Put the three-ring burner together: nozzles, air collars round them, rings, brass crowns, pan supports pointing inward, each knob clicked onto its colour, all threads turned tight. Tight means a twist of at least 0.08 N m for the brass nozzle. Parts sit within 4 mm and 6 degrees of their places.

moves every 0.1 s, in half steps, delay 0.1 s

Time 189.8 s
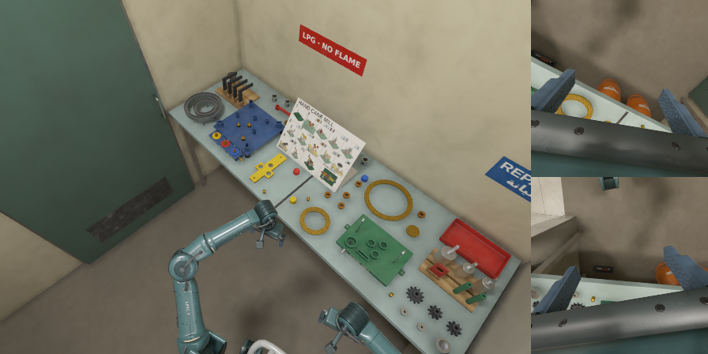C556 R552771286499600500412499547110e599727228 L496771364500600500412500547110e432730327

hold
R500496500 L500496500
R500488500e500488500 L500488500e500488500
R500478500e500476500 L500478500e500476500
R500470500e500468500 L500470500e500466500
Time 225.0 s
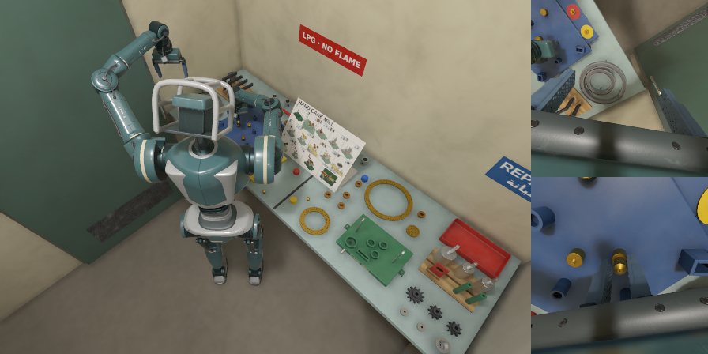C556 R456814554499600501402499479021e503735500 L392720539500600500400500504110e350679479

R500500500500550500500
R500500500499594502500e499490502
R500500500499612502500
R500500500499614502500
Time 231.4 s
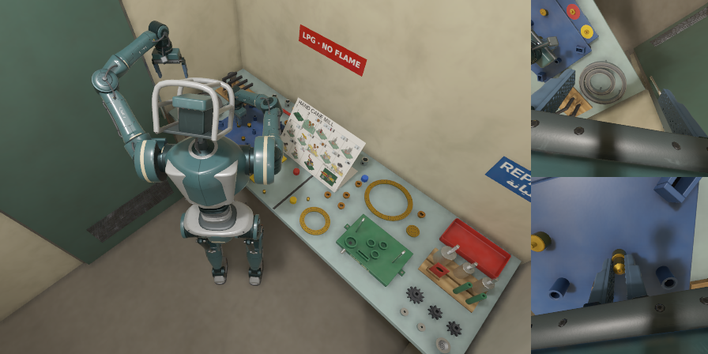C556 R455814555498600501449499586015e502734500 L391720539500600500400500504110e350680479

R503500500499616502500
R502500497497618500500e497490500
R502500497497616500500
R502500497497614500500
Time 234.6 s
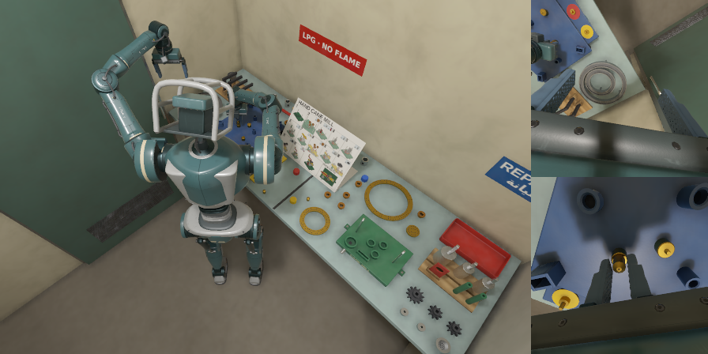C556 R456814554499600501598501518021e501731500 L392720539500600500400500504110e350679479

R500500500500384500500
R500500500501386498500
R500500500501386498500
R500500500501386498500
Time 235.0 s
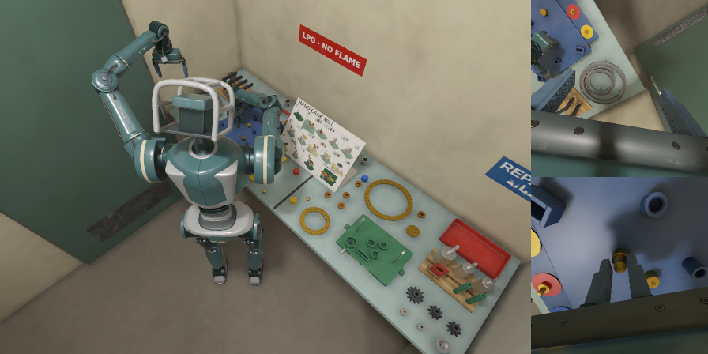C556 R456814554499600501548500588021e502733500 L392720539500600500400500504110e350679479

R500500500501386498500
R500500500501384498500
R500500500500386500500e500500500
R500500500500384500500
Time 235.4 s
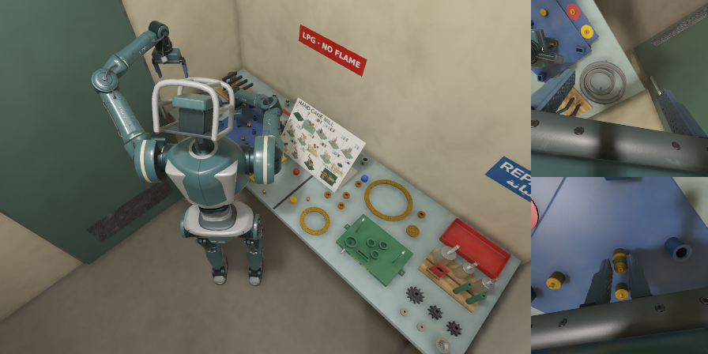C556 R456814554499600501463499593021e502734500 L392720539500600500400500504110e350680479

R500500500501386498500
R500500500501386498500
R500500500501384498500
R500502500501384498500
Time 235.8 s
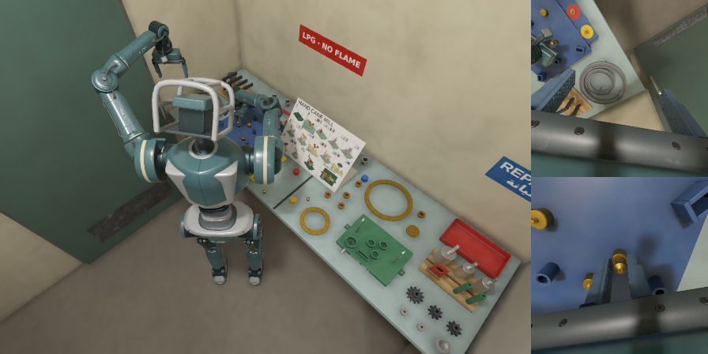C556 R456814555499600501405499530021e502735500 L392720539500600500400500504110e350680479

R500500500500394500500
R500500500500436500500
R500500500500478500500
hold
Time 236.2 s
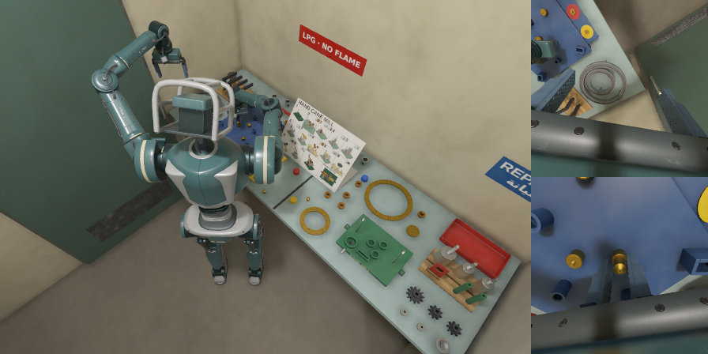C556 R456814554499600500402499479021e503736500 L392720539500600500400500504110e350680479

hold
R500500500500550500488
R500500500500598500500
R500500500499612502500e500490500
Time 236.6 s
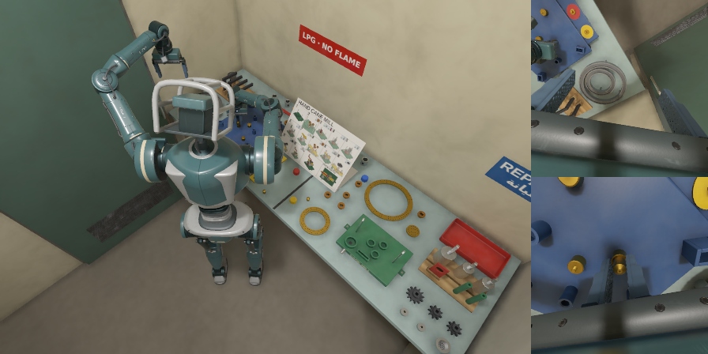C556 R456814554499600501401499516015e503735500 L392720539500600500400500504110e350680479

R500500500499614502500
R502500501499616502500
R502500501499616502500
R503500500499616502500
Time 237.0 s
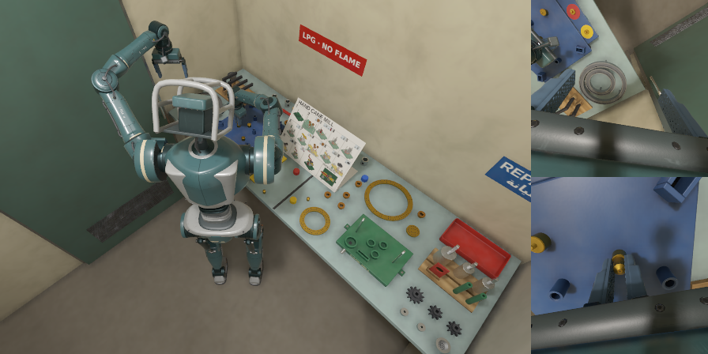C556 R455814555499600501450499586015e502734500 L391720539500600500400500504110e350679479

R503500500499616502500
R503500500499616502500
R502500497499616502500
R502500497499616502500
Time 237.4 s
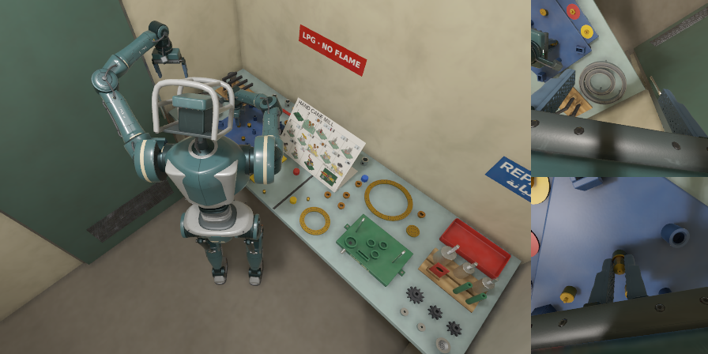C556 R455815555498600501535499594015e502733500 L391720539500600499400500504110e350679479

R502500497497614500500e494488501
R502500497497616500500
R502500497497616500500
R501500496496616502500
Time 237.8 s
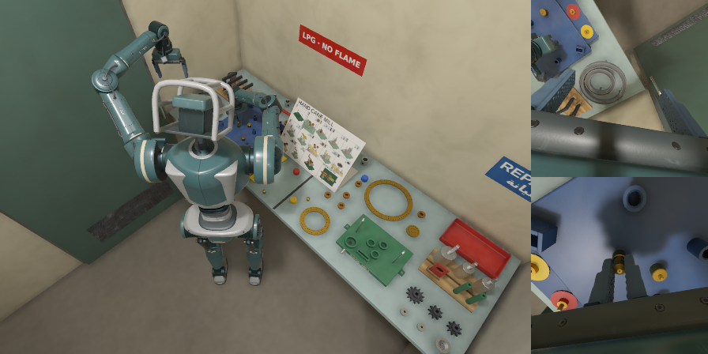C556 R456815555499600502595500533015e501731500 L391720539500600500400500504110e350680479

R501500496498616503500
R501500496499614502500
R499500494496616502500
R499500494498614503500
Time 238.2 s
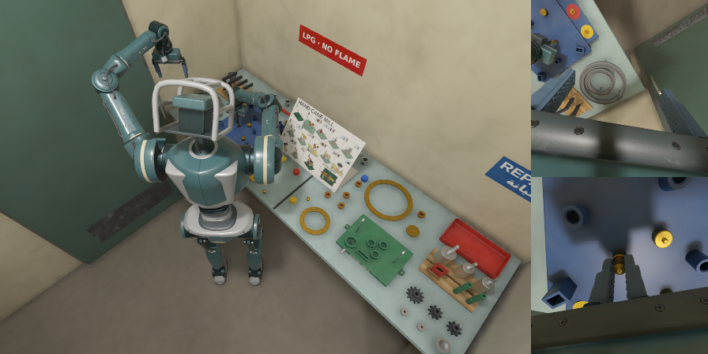C556 R456815555499600501585501447015e500730500 L392720539500600500400500504110e350680479

R498500496498614503500
R498500496498614503500
R498500496499614502500
R498500496499616502500e492486501
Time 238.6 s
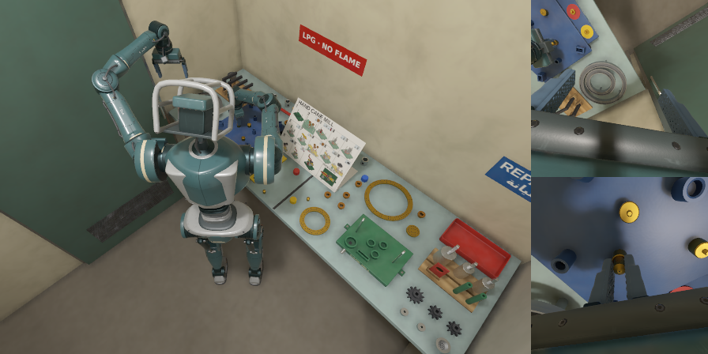C556 R456815555499600501514501401015e499729500 L392720539500600500400500504110e350680479

R500500497499608502500
R500500497499568502500
R500500497499524502500
hold
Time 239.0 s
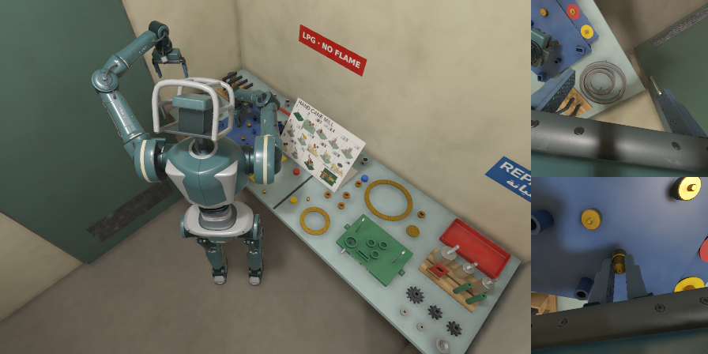C556 R456815555499600501463501407015e498727500 L392720539500600500400500504110e350680479

hold
R498500499500500500519
hold
hold
hold
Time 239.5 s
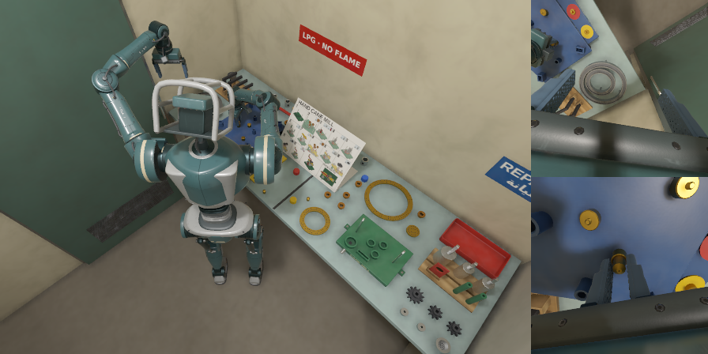C556 R456815554499600501463501407028e498727500 L392720539500600500400500504110e350680479

hold
hold
R502478497500498500500
R503442492500492500500
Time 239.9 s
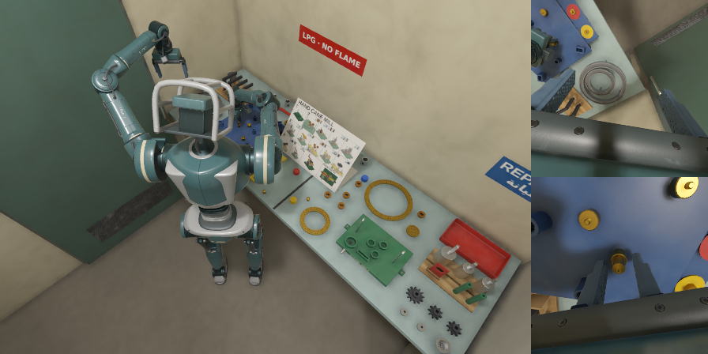C556 R456813554499600501463500407034e499726500 L392720539500600500400500504110e350680479

R510430480500472500500
R523448460498440499500
R534472445498420499500
R535494441500416500500
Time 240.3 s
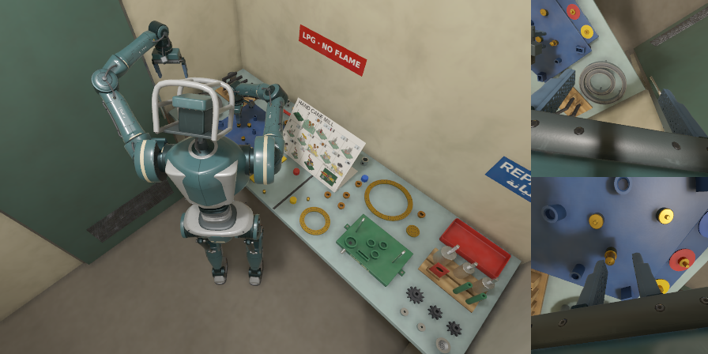C556 R460801546499600500503500400034e510715499 L392720539500600500400500504110e350680479

R532506441500416500500
R531508443498416499500
R534508443500416497500
R534508443501416498500e546488482
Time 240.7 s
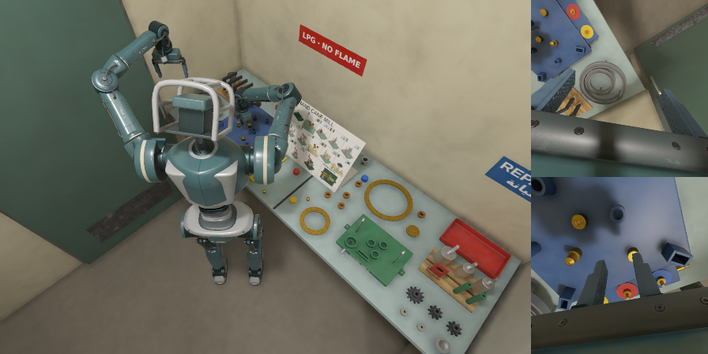C556 R468803533499600500563500422034e523712495 L392720539500600500400500504110e350680479

R534508443498416499500e545488481
R534508443498414499500
R534508443498416499500
R532510441498416499500
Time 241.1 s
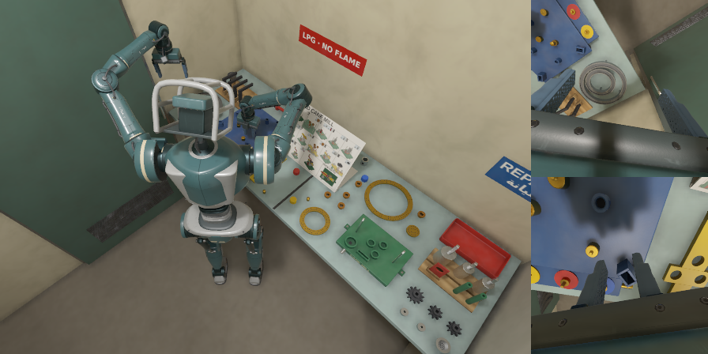C556 R475804520500600500597500476034e533711491 L392720539500600500400500504110e350679479

R532510441500416500500
R534508443500416500500e548512474
R534508443500416497500e545514474
R534510443500416497500e547518471
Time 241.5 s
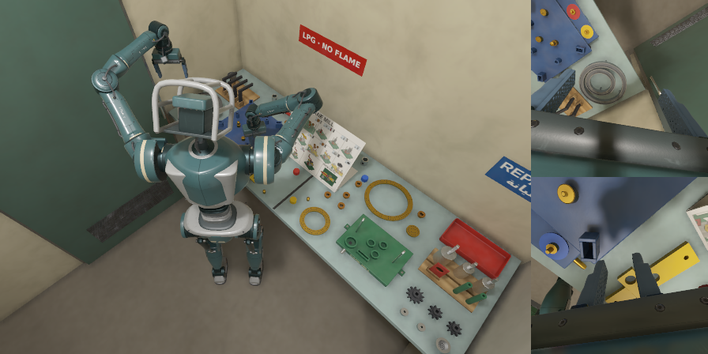C556 R482806507500600500592500540034e543713485 L392720539500600500400500504110e350679479

R534510443498416499500e551522466
R534508443498416499500e548524464
R532514444500416500500e547528461
R531522446500420500500e541530463
